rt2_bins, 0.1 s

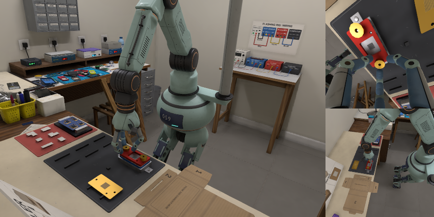R 450 73 49, 0 0 -100, 52 -86 0, 37, tips 0 -26 147, 23 13 146, -23 13 147. Base. Camera 929 559 514, -75 -52 -41, -59 80 6

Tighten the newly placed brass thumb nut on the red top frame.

0 128 128 128 128 128 167 189 128 128 128 128 128 128 128 128 128 128 128 128
